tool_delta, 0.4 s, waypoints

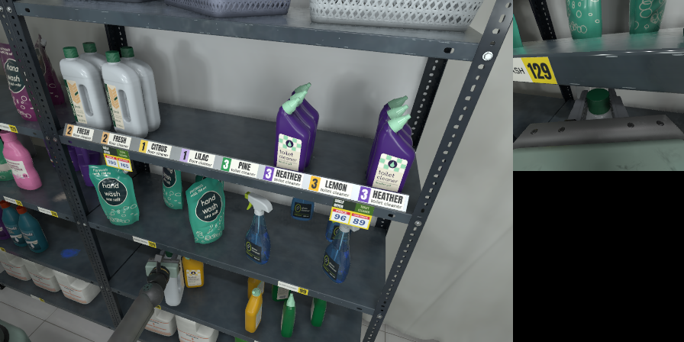R -300 926 857, 4 13 99, 100 0 -4, 34. Base. Camera 1240, 2 54 84, 100 -3 0

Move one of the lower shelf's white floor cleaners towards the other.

R483423535550497494490 B500500500
